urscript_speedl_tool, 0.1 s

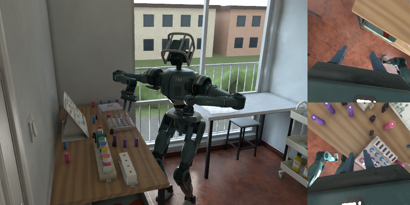R -198 661 1791, -19 97 -18, -94 -12 32, 28. L 188 655 1347, -12 97 -23, -55 13 83, 70. Base. Camera 853, 0 32 95, 100 -1 0

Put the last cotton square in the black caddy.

halt
